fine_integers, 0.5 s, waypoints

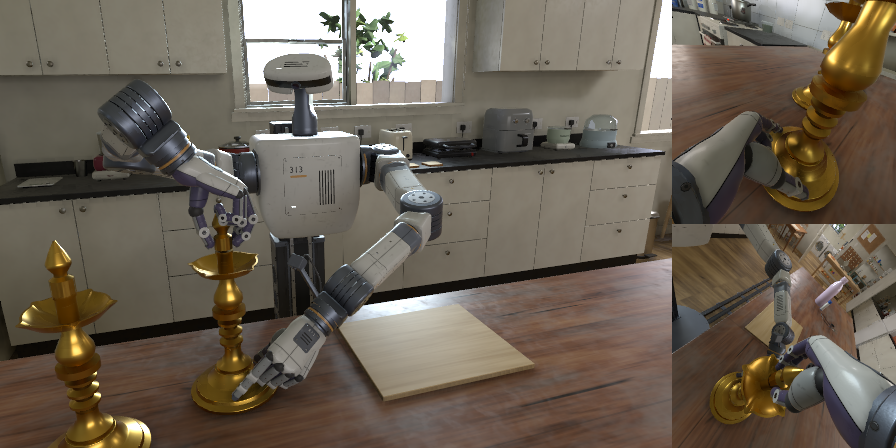R 610 -268 274, 0 0 -100, -9 100 0, 25, tips 15 25 124, 24 64 126, 7 65 125, -10 40 66, -21 39 59. L 623 -243 29, -34 -65 -68, -89 46 0, 64, tips 18 6 125, 16 -100 126, 6 -45 64, -10 -43 57, -22 -41 52. Base. Camera 1337 -302 505, -92 28 -29, 29 96 -2
60977,-26787,27421,-1491,31368,-21,2459,1486,2531,12448,2373,6445,12567,651,6535,12524,-1001,4027,6613,-2126,3944,5931,62289,-24308,2883,12352,-20371,5457,6417,1832,640,12493,1630,-10038,12558,613,-4518,6365,-1024,-4272,5666,-2179,-4142,5172,0,0,0

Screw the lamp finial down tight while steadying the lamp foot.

61077,-26869,27345,3082,31256,-95,348,1782,5316,11500,2180,4881,12055,572,5301,12046,-998,4025,6131,-2054,4049,5476,62152,-24477,2277,12354,-20413,5357,4910,1500,-532,12712,1505,-8956,12835,611,-4521,6358,-1033,-4291,5626,-2140,-4063,5251,2,-2,0
